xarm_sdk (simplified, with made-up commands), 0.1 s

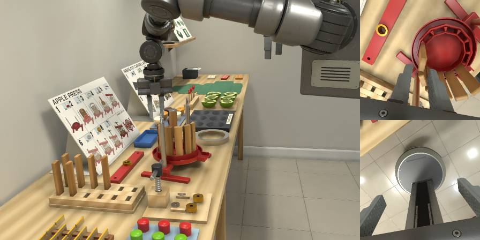R 282 -60 365, 0 0 -100, 0 -100 0, 110. L 574 247 196, 0 0 -100, -79 -61 0, 24. Base. Camera -88 1142 511, 51 -81 -29, -85 -53 -5
right.set_servo_cartesian([281.5, -60.4, 365.1, -180.0, 0.0, 0.0])
right.set_gripper_position(850)
left.set_servo_cartesian([573.9, 247.3, 195.7, -179.8, -0.2, -52.1])
left.set_gripper_position(185)
base.move(0.0, 0.0, 0.0)

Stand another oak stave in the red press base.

right.set_servo_cartesian([281.2, -60.0, 365.2, -180.0, 0.0, 0.0])
left.set_servo_cartesian([576.7, 282.2, 223.5, -179.8, -0.2, -55.1])
